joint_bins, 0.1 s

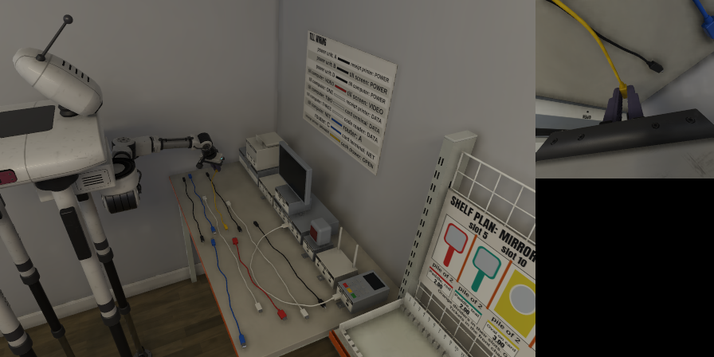R joints -89 88 100 85 -71 -62 -46, 698 485 862, 30 29 -91, -70 71 0, 11. Torso joints 664. Base. Camera 290 -1094 1850, 34 77 -55, 92 -40 0

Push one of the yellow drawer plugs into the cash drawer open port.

132 126 126 121 122 130 148 0 128 128 128 128
